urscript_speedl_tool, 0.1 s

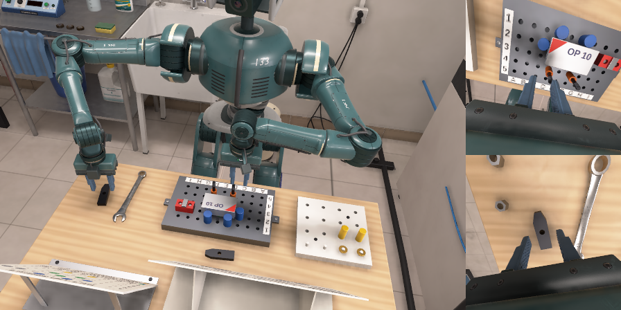R -365 849 741, 0 100 -1, 100 0 5, 47. L 55 767 709, 0 100 0, -99 0 13, 27. Base. Camera 874, 3 68 73, 100 -5 0

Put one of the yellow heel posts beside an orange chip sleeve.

speedl(in_tool([0.000, 0.000, 0.000, 0.00, 0.00, 0.00]), a=5) # right
rq_move(147) # right
speedl(in_tool([0.043, -0.193, -0.112, 0.01, 0.03, -0.17]), a=5) # left
rq_move(186) # left
set_base([0.000, 0.000, 0.00])
